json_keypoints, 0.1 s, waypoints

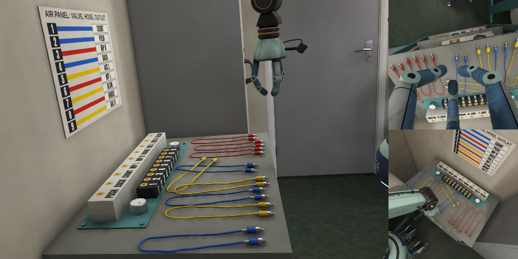R 377 -98 1088, 0 0 -100, 61 79 0, 21, tips 0 -20 147, 15 9 146, -16 9 146. Base. Camera 390 941 1271, 21 -94 -26, -98 -19 -11
{"arm": {"points": [376.7, -97.4, 1207.5, 364.4, -114.0, 1087.5, 389.6, -81.4, 1087.5], "thumb": [0.0, -20.4, 146.6], "index": [15.2, 8.8, 146.3], "middle": [-15.7, 8.6, 146.3]}, "base": [0.0, 0.0, 0.000]}

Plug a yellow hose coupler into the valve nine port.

{"arm": {"points": [381.7, -100.2, 1205.0, 368.0, -117.6, 1085.1, 394.6, -82.6, 1085.0], "thumb": [0.0, -20.1, 146.8], "index": [17.1, 9.7, 147.1], "middle": [-17.7, 9.7, 147.1]}, "base": [40.0, -16.7, 0.007]}
